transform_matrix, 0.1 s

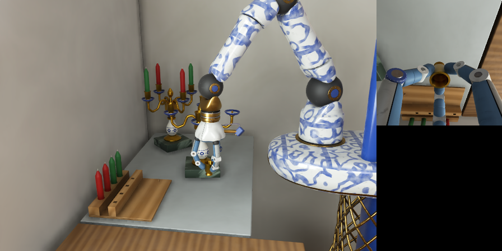R 411 190 942, 2 1 -100, 41 91 2, 21, tips 0 -17 145, 16 8 146, -17 10 146. Base. Camera 258 1178 1395, 21 -93 -30, -98 -21 -3
matrix: -0.910 0.413 0.020 0.411 0.413 0.910 0.013 0.190 -0.013 0.020 -1.000 0.942; gripper: 0.021; thumb: 0.000 -0.017 0.145; index: 0.016 0.008 0.146; middle: -0.017 0.010 0.146
base: 0.000 0.000 0.000

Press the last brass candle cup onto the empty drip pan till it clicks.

matrix: -0.903 0.430 0.017 0.389 0.430 0.903 0.004 0.147 -0.014 0.011 -1.000 0.985; gripper: 0.017; thumb: 0.000 0.009 0.129; index: -0.019 -0.011 0.118; middle: 0.017 -0.009 0.119
